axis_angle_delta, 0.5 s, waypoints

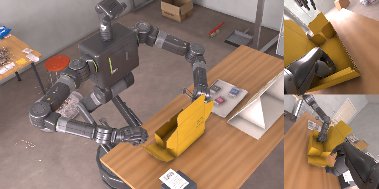R 470 -237 164, 13 33 -94, 38 85 35, 26, tips 16 19 124, 16 76 125, 6 44 73, -10 40 65, -22 39 58. L 503 55 15, 0 -1 -100, -10 100 -1, 0, tips 16 -39 122, 17 -50 122, 6 -44 71, -10 -40 64, -21 -39 58. Base. Camera 1311 -856 1381, -59 46 -66, 69 71 -11

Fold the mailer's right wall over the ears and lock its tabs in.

right position: 0.7 -5.2 -6.2; rotation: 0.89 -0.40 0.24 16.6; gripper: 4.6; thumb: 0.0 -1.4 0.1; index: -0.1 1.3 0.0; middle: 0.0 0.0 0.1; ring: 0.0 0.0 0.2; little: 0.0 0.0 0.1
left position: -0.1 -0.2 -0.5; rotation: -0.49 0.76 -0.42 0.2; gripper: 1.6; thumb: -0.3 1.6 0.4; index: -0.3 -1.6 0.4; middle: 0.0 0.0 0.2; ring: 0.0 0.0 0.2; little: 0.0 0.0 0.2
base: 0.0 0.0 0.0
